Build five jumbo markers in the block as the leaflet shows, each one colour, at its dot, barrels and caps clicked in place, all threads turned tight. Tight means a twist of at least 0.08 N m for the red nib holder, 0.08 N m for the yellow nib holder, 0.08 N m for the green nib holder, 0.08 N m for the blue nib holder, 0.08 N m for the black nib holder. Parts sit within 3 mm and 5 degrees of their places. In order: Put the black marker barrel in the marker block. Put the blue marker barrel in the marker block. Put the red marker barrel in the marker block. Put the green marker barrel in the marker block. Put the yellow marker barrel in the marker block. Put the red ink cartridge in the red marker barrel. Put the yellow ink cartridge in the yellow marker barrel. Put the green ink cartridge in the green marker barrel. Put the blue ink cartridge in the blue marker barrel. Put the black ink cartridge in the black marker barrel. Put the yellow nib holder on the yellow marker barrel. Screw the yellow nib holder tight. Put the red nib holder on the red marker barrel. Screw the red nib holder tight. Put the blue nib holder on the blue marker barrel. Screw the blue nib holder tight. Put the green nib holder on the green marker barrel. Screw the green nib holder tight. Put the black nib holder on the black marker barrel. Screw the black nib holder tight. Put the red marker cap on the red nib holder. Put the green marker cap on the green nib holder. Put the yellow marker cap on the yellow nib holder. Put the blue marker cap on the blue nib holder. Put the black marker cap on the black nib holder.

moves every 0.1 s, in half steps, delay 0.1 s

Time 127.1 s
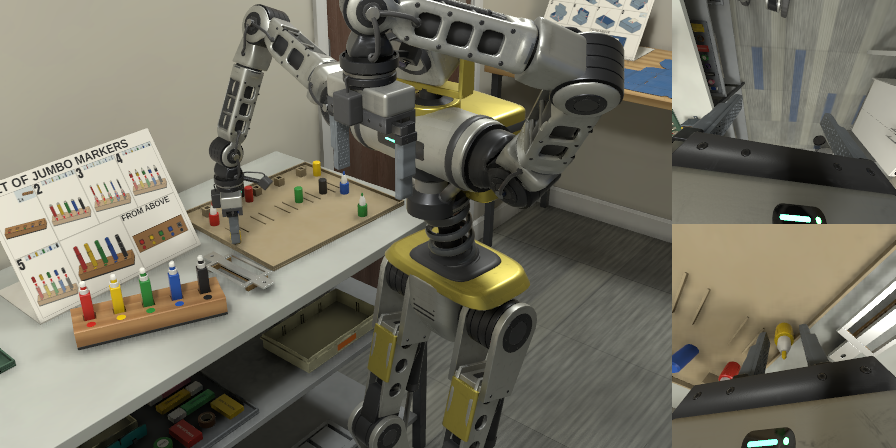C528 R433729669500600500512500401043e460608684 L506607480500600500560500420110e573578488

R500500500500500500460
R500500500500500500465
hold
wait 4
R495476495
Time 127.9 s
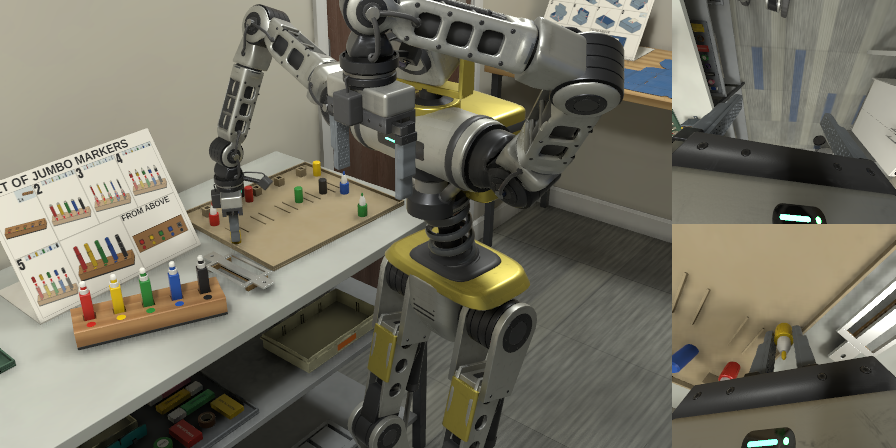C528 R433729669500600500512500401024e460608684 L506607480500600500560500420110e573578488

R485452489500502500500
R461446472500504500500
R437452453500506500500
R426458441500508500500
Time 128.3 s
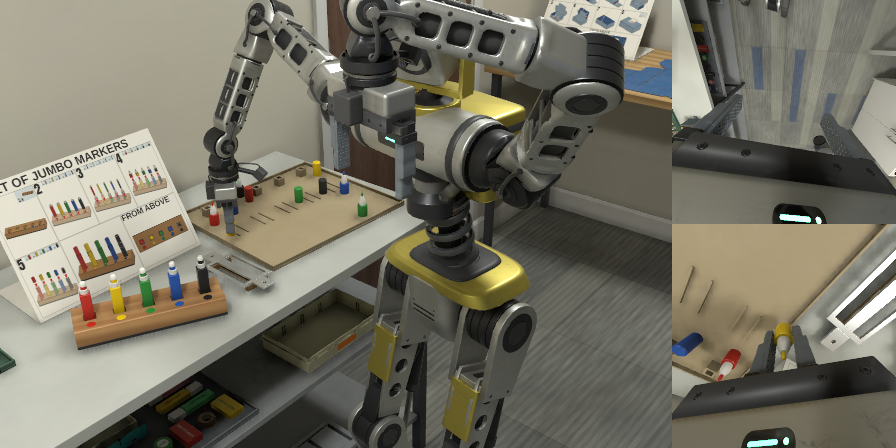C528 R429721666500600500511500401024e462604683 L506607480500600500560500420110e573578488

R425462436500508500500
R426466431500508500500
R428468431500508500500
R434470429500508500500
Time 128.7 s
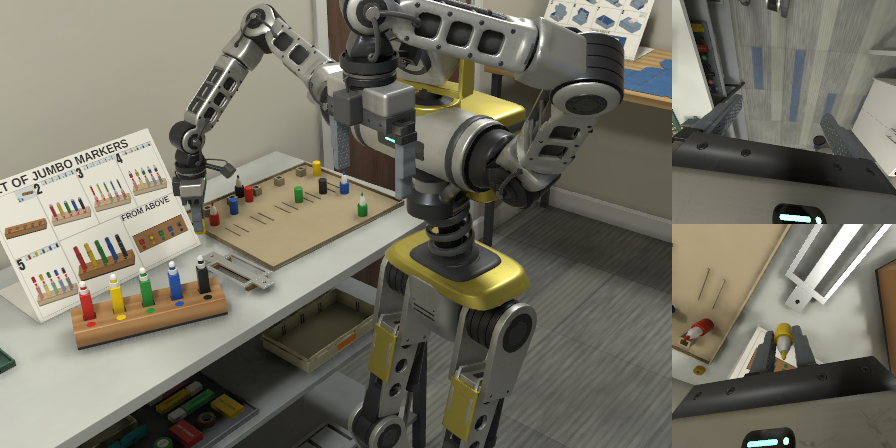C528 R414712653500600500505500400024e459610683 L506607480500600500560500420110e573578488

R440472430500508500500
R446474439500508500500
R454476447500508502500e482656477
R458478446500508502500
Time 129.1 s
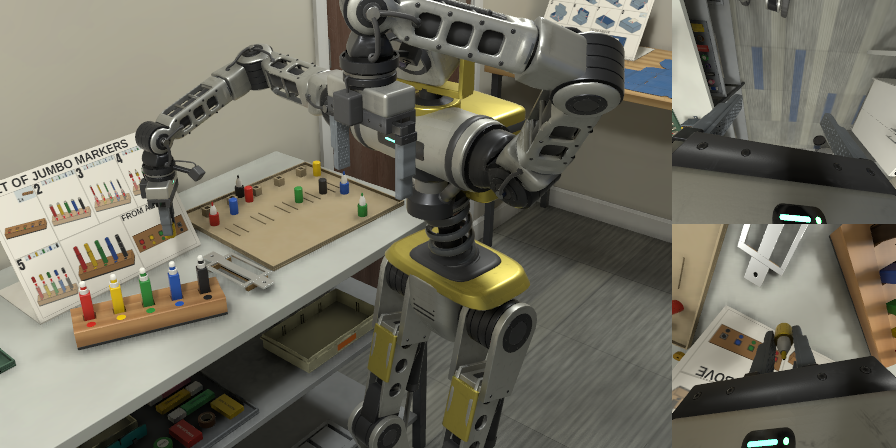C528 R401706638501600500499500400024e454635684 L506607479500600500560500420110e573578488

R455474433500506502500
R452472419500508500500
R454470410500508500500
R459468405500508502500e449516407
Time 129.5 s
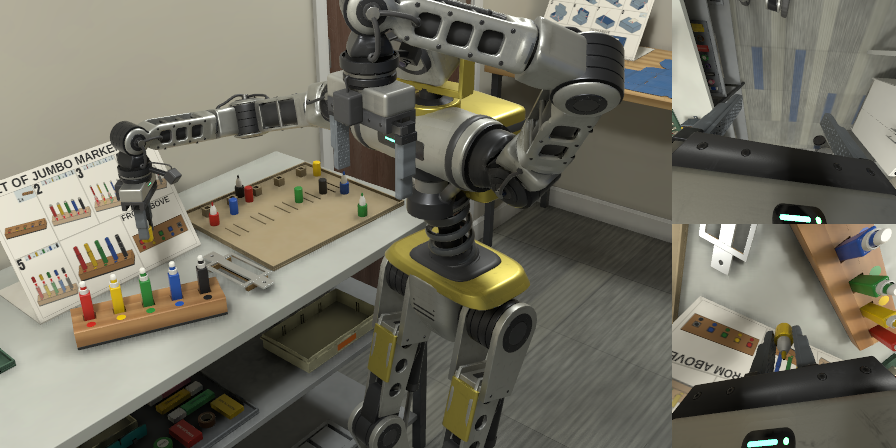C528 R391701624501600500493500400024e446657670 L506607480500600500560500420110e573578488

R465468404500508502500e451488417
R470472402500508502500e458482418
R483478401498508500500e467482422
R493486403498508500500e475482428
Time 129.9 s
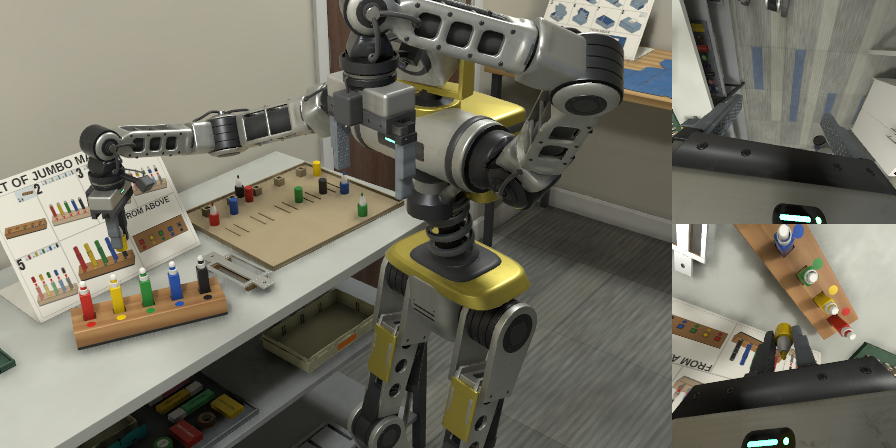C528 R383694604501600501487501401024e435657650 L506607480500600500560500420110e573578488

R500500424e485492446
R503518454500502502500e496508468
R504520481
R501510494
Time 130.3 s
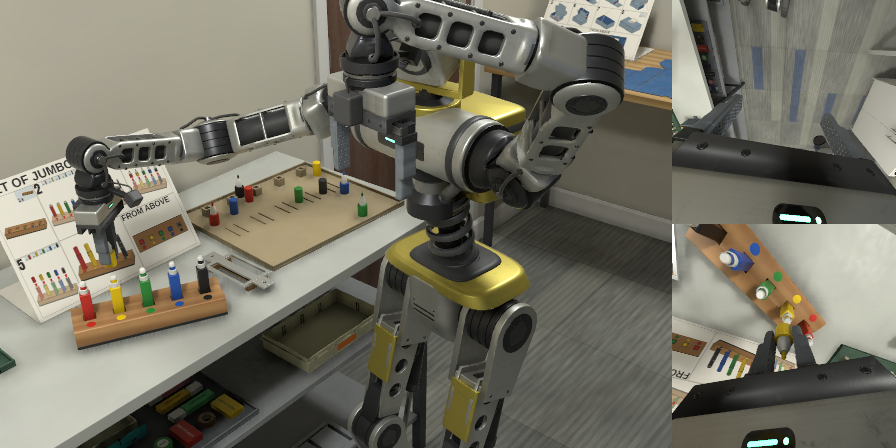C528 R383694588500600501483501401024e432656638 L506607479500600500560500420110e573578488

hold
hold
R502506500
R504514499
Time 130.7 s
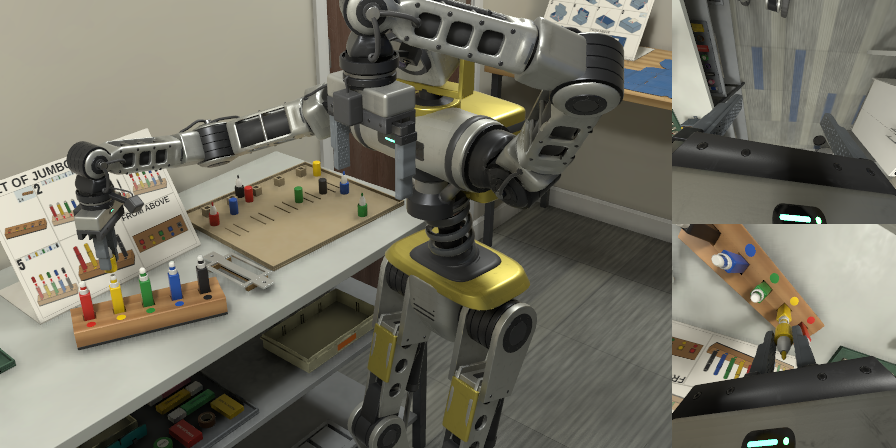C528 R383696587500600500483500401024e432656638 L506607480500600500560500420110e573578488

R502522500
R500524500
R500524500
R500522500
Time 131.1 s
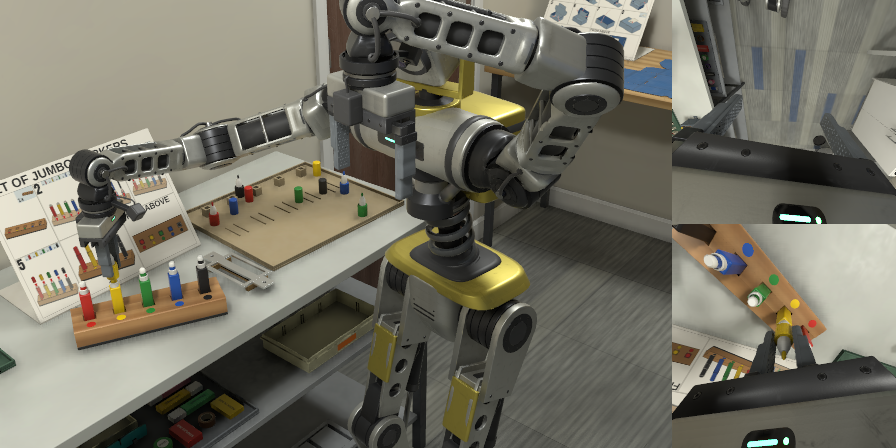C528 R383700587500600500483500401024e433658638 L506607480500600500560500420110e573578488

R500516500
R500510500498508500500
R500506500498546500500
R500506500500588498500
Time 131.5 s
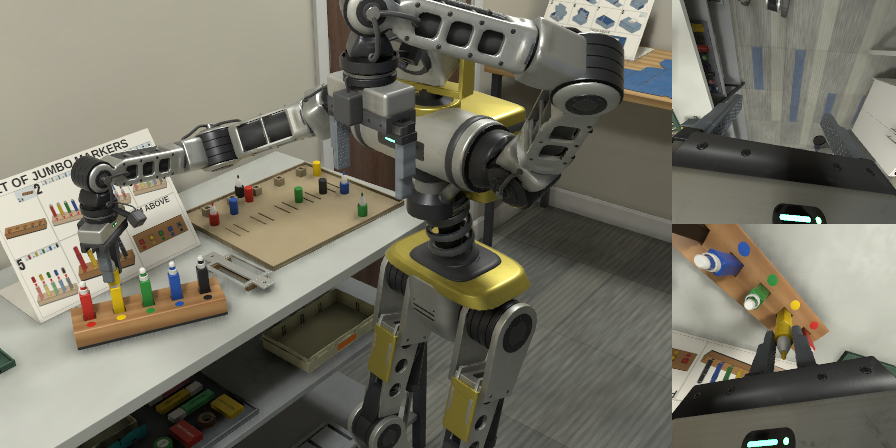C528 R383703587500600500477500403024e433659638 L506607480500600500560500420110e573578488

R500506500500610498500
R502506500500614500500e506520492
R502506500500614500500
R500506500500614500500
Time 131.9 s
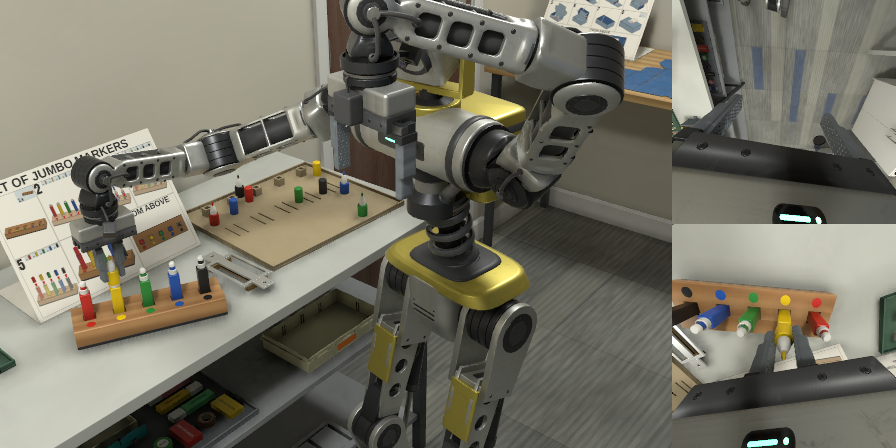C528 R383703587500600500415500447024e434661637 L506607480500600500560500420110e573578488

R500506500500614500500
R500506500500614500500
R500506502500614500500
R500506502500616500500
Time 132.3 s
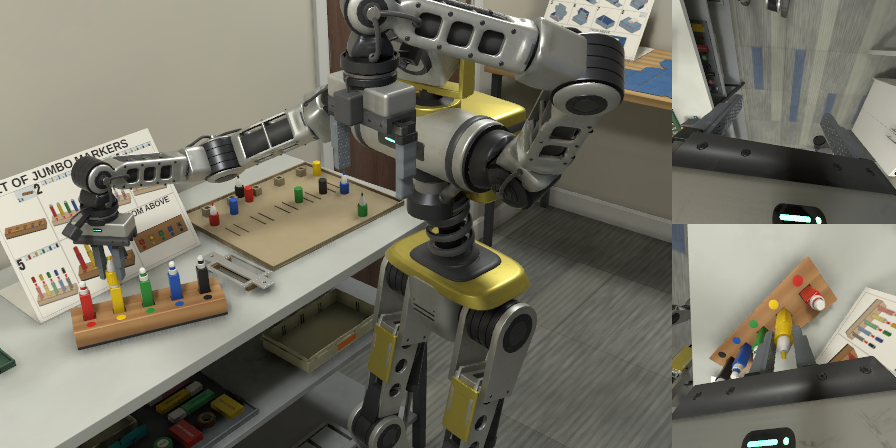C528 R383703587499600500404500527024e435664635 L506607480500600500560500420110e573578488

R502506500500616500500e500500502
R502506500500614498500
R500506502500614498500e500498502
R500506500500614498500
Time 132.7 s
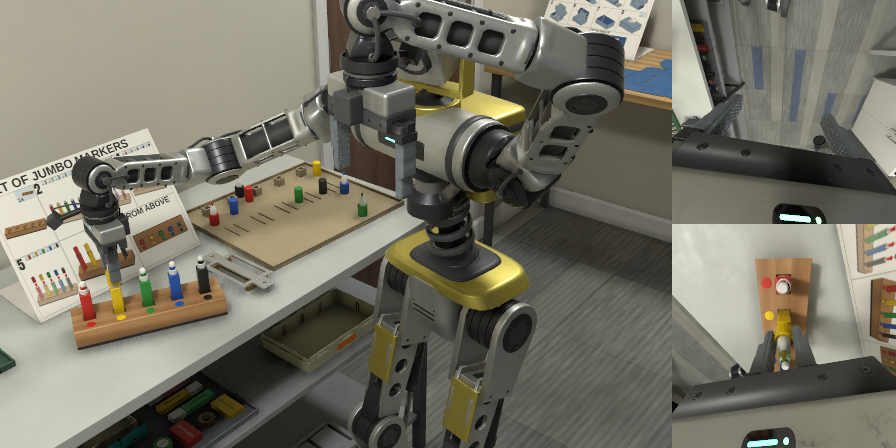C528 R383703587499600500455500590024e435664635 L506607480500600500560500420110e573578488

R502506500500614498500e501504498
R502506500500614500500e499500502
R502506500500614498500
R502506500500616498500e500500500
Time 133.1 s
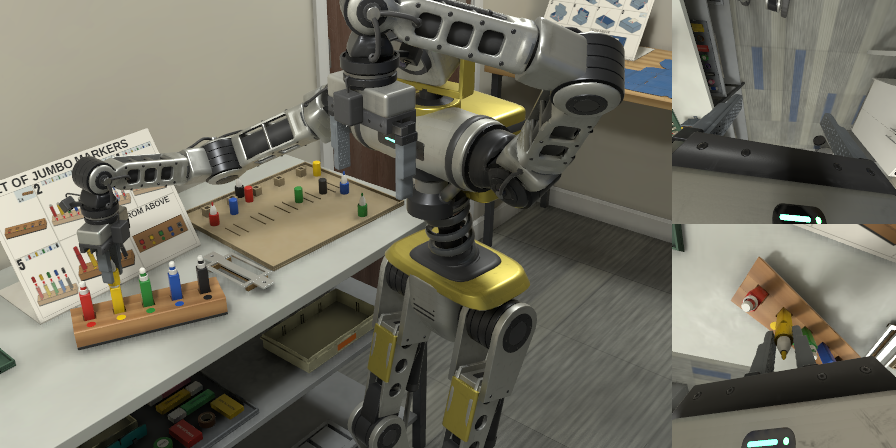C528 R383703587499600500536500593024e435665635 L506607480500600500560500420110e573578488

R502506500500616498500
R502506500500614498500e500500500
R502506500500614498500
R500506500500614498500
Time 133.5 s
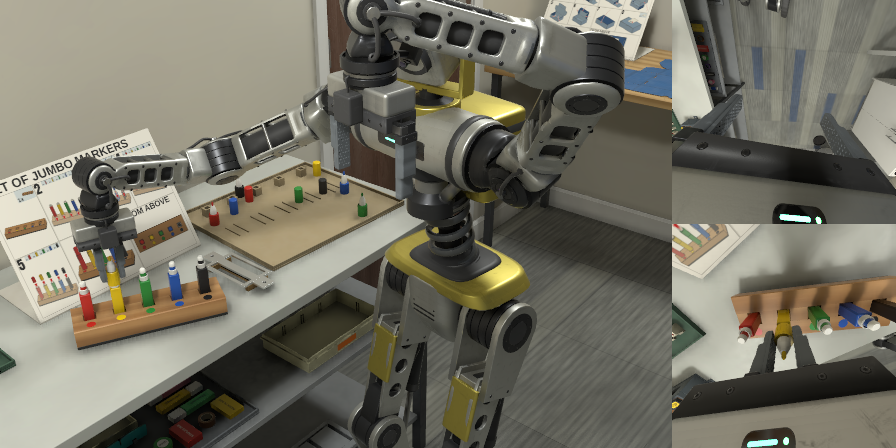C528 R383703587499600500593501536024e435665635 L506607480500600500560500420110e573578488

R500506500500614498500
R502506500500606498515
R502506500500568498500
hold
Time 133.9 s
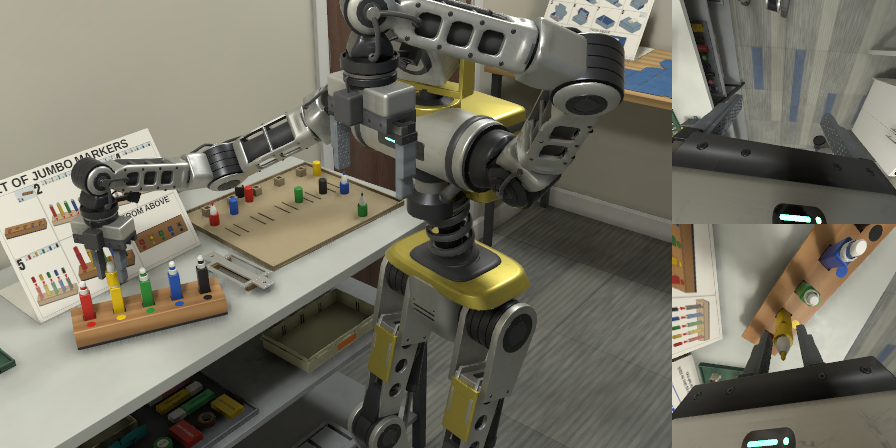C528 R384704587500600500592500460039e436667633 L506607480500600500560500420110e573578488

R500498500500506500500
R500498500500494500500
R500500500500454500500
R500500502500412500500
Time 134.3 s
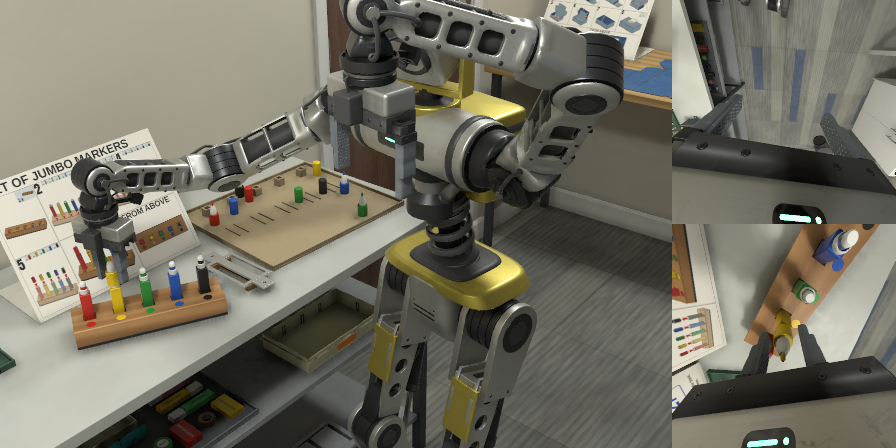C528 R384704587500600500592500461039e436667632 L506607480500600500560500420110e573578488

R500498500500392500500
R500498500500390500500
R500500500500390500500
R498500500500388500500
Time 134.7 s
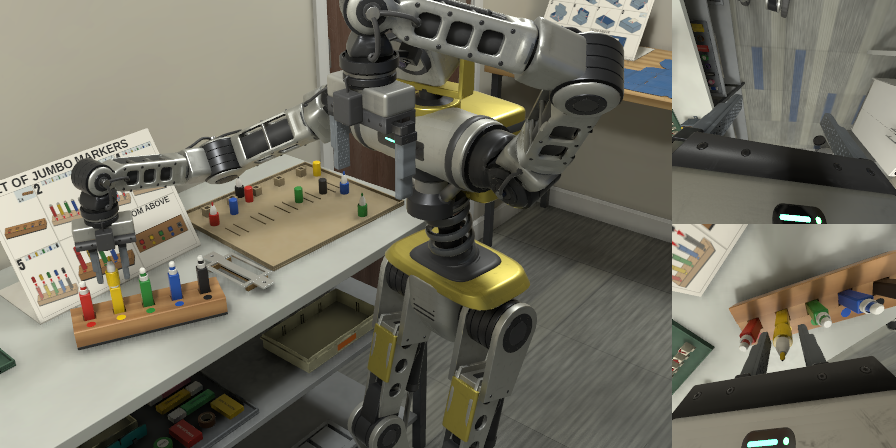C528 R384704587500600501593500537039e435664635 L506607480500600500560500420110e573578488

R500502500500388498500
R500500500500388498500
R500500500500388500500
R500500500500390500500
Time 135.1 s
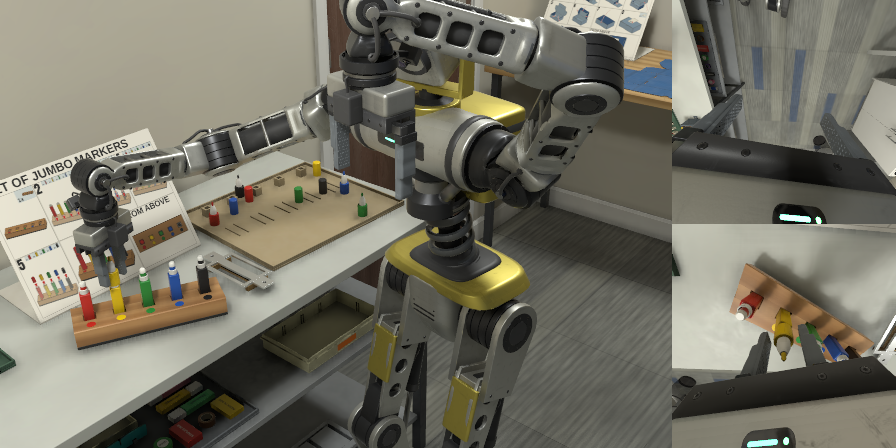C528 R384704587500600501536499593039e434661637 L506607480500600500560500420110e573578488

R500500500500390500500
R500500500500388500500
R500500500500388500500
R500500500500388498500
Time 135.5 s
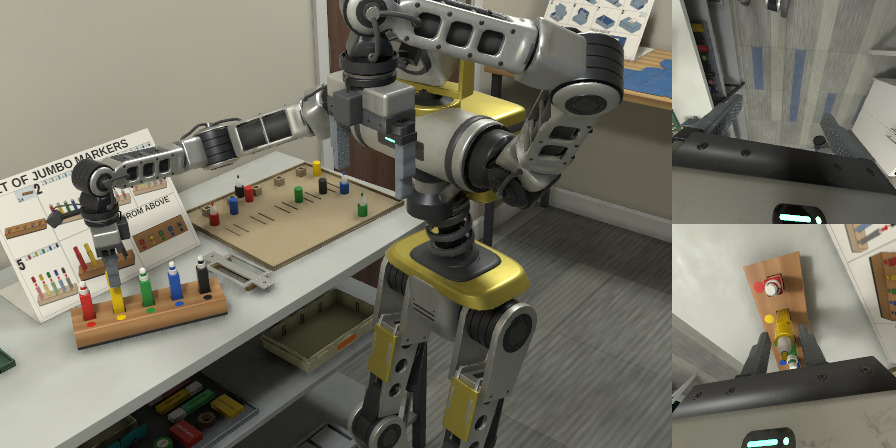C528 R384704587499600501456499590039e433658638 L506607480500600500560500420110e573578488

R500500502500390498500e499494504
R498500500500390500500
R500500500500388500500
R500498500500388500500
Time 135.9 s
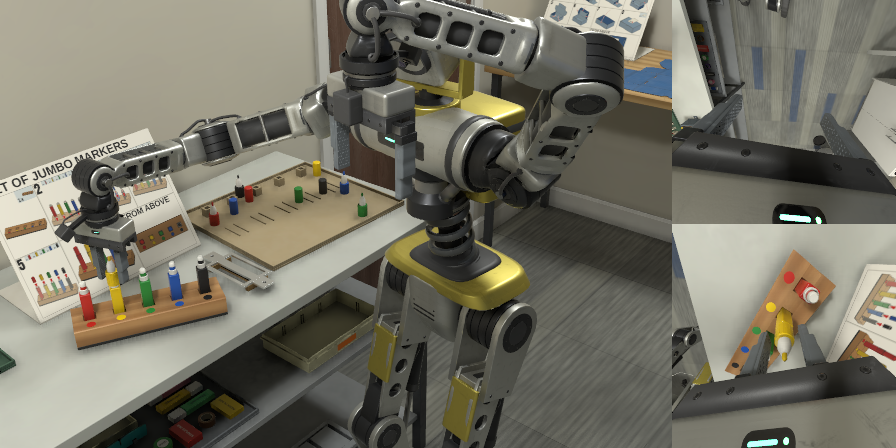C528 R383704587499600501404499529039e432656639 L506607480500600500560500420110e573578488

R500500500500388498500
R500500500500388498500
R500500500500390500500
R500500500500390500500
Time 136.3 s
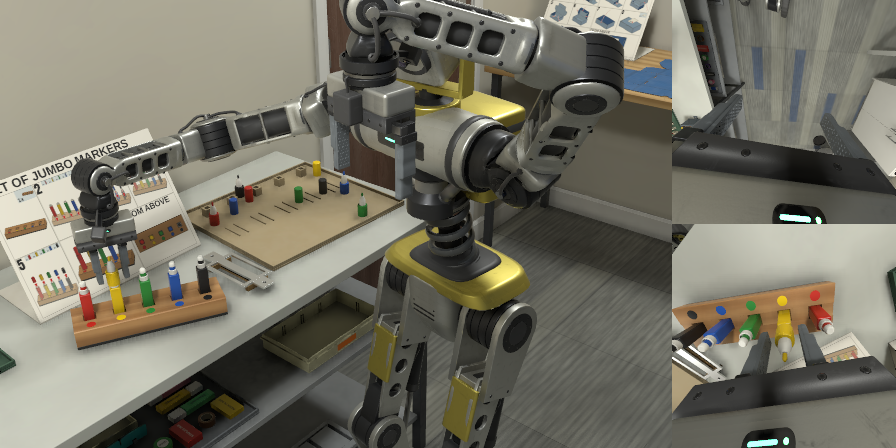C528 R384704587500600500414500450039e432654640 L506607480500600500560500420110e573578488

R500500500500388500500
R500500500500388498500
R500500500500388500500
R500500500500388500500
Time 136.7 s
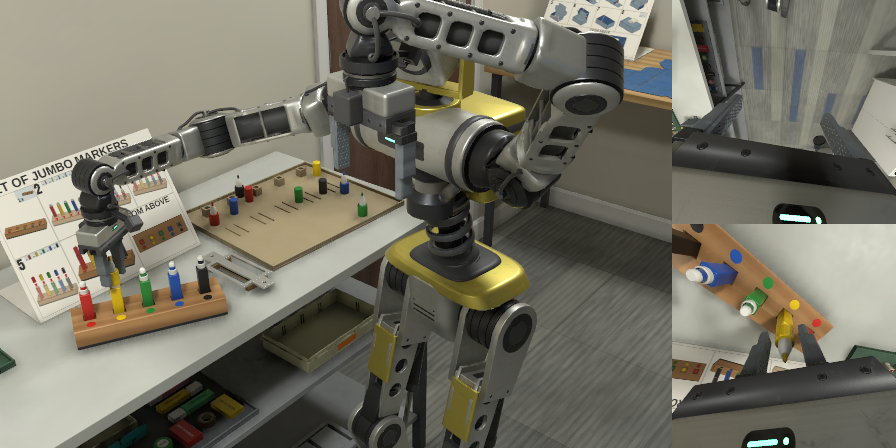C528 R383704587500600500478500402039e431652641 L506607480500600500560500420110e573578488

R500500500500388500500
R500500500500398500500
R500500500500436500500
R500500500500476500500
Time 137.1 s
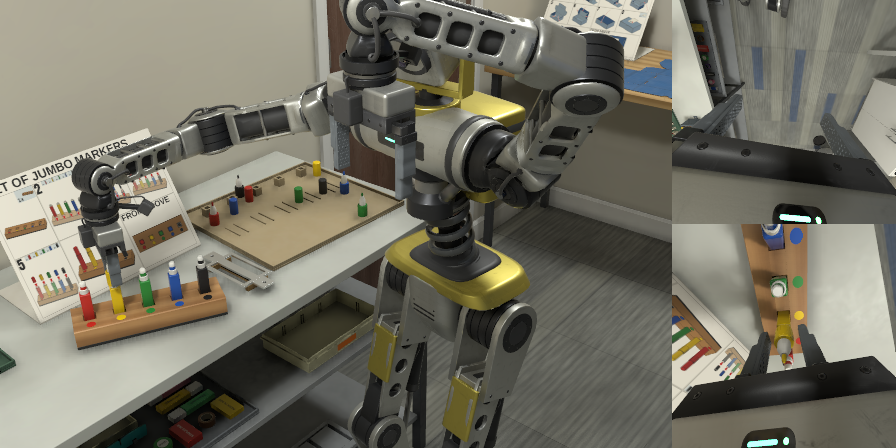C528 R384704587500600500551500414039e431651641 L506607480500600500560500420110e573578488

hold
R500500500500500500480
hold
hold
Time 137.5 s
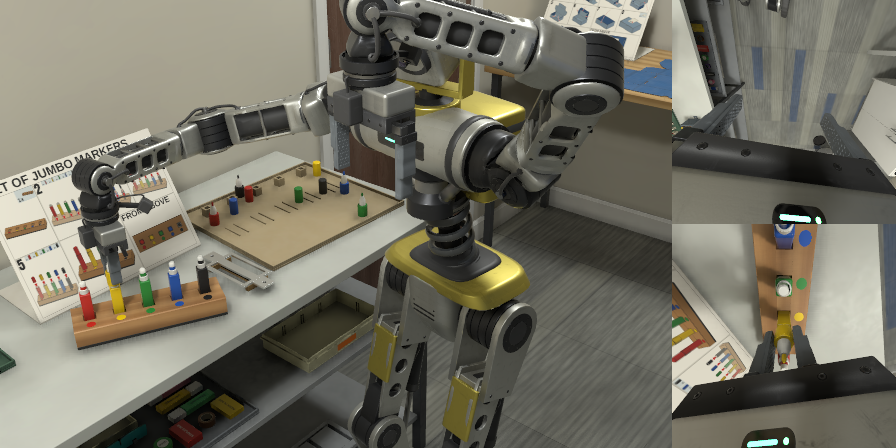C528 R384704587500600500555500417024e431650641 L506607480500600500560500420110e573578488

hold
hold
R500500500500500500495
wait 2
R500500500500546500500
R500500500500592500500e501512496
R500500500500610500500
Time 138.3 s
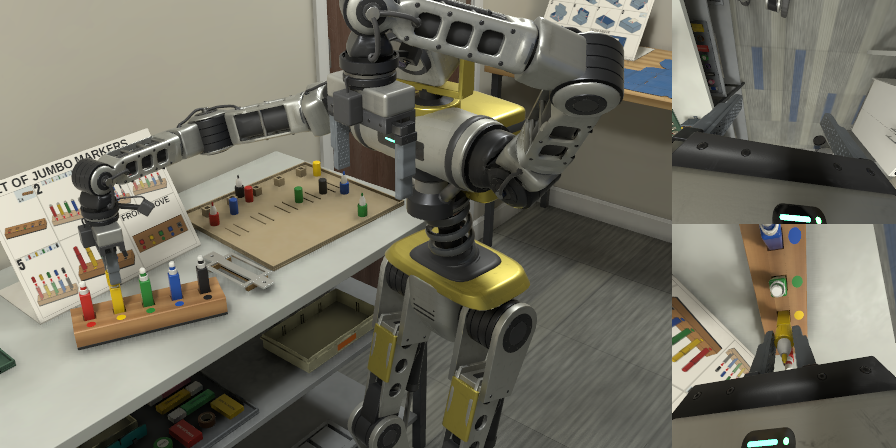C528 R384704587500600500535500406024e431651641 L506607480500600500560500420110e573578488

R500500500500610500500
R500500500500612500500
R500500500500612500500
R500500500500612500500
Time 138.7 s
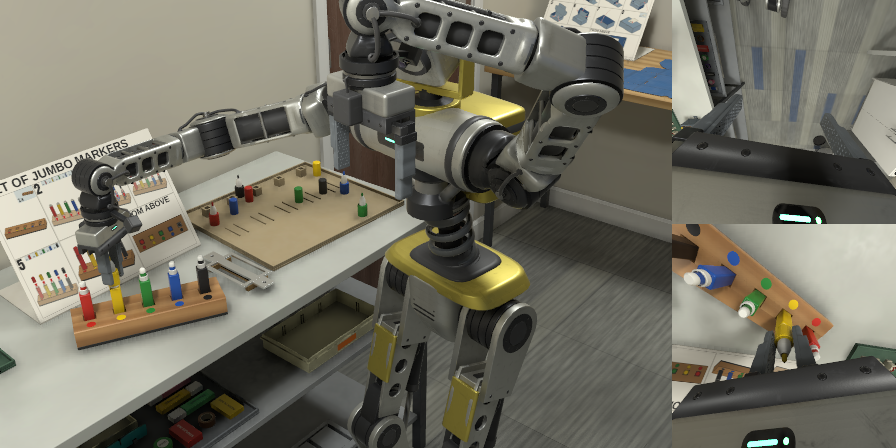C528 R383704587500600500456500410024e431653641 L506607480500600500560500420110e573578488

R500500502500612500500
R500500502500612500500
R500500502500610498500
R500500500500610498500
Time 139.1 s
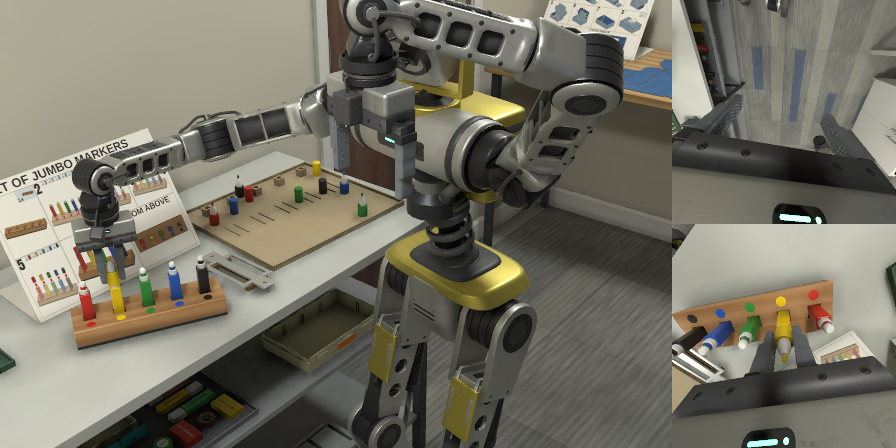C528 R383704587499600499404499471024e432654641 L506607480500600500560500420110e573578488

R502500500502612500500
R502500500502612500500
R502500501500612500500e504518493
R502500501500612498500
